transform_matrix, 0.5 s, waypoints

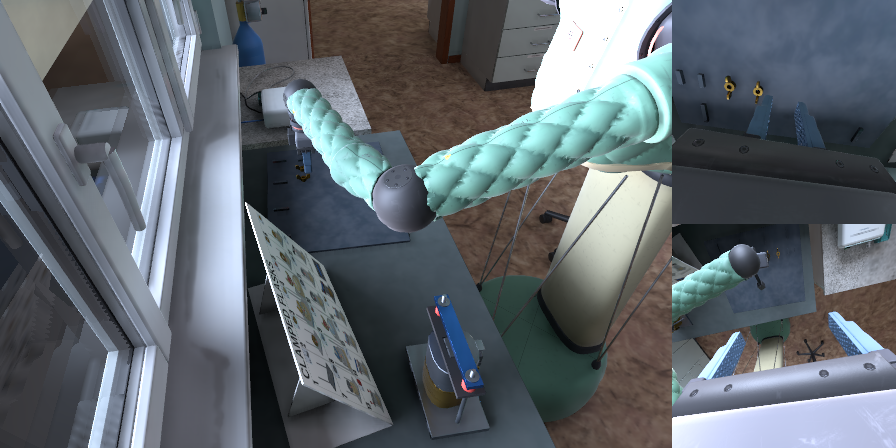R 633 -335 609, 0 0 -100, 0 -100 0, 110. L 727 -235 98, 0 0 -100, 10 100 0, 31. Camera 792 831 882, -9 -72 -69, -99 17 -4
right matrix: 1.000 -0.001 -0.001 0.633 -0.001 -1.000 0.001 -0.335 -0.001 -0.001 -1.000 0.609; gripper: 0.110
left matrix: -0.995 0.099 -0.003 0.727 0.099 0.995 0.002 -0.235 0.003 0.002 -1.000 0.098; gripper: 0.031

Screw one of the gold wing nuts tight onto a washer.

right matrix: 1.000 -0.001 -0.001 0.633 -0.001 -1.000 0.002 -0.335 -0.001 -0.002 -1.000 0.609
left matrix: -0.999 0.053 0.006 0.742 0.053 0.999 0.003 -0.280 -0.005 0.003 -1.000 0.064
